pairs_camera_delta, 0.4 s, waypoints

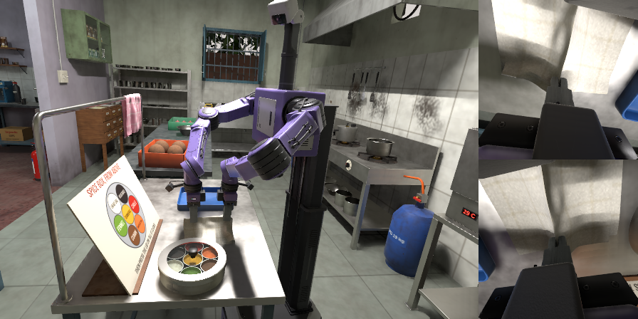R -179 232 1021, -3 96 29, 21 29 -93, 3. L -50 233 1049, -10 96 27, -21 -29 93, 2. Base. Camera 573, 6 -96 -28

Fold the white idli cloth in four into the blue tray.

R: position x=+0 y=-4 z=-1 rotation rx=+0.1 ry=+0.0 rz=+0.0 grip=+1 | L: position x=+0 y=-4 z=-1 rotation rx=-0.1 ry=-0.1 rz=-0.1 grip=+1 | base forward=+0 left=+0 turn_left=+0.0
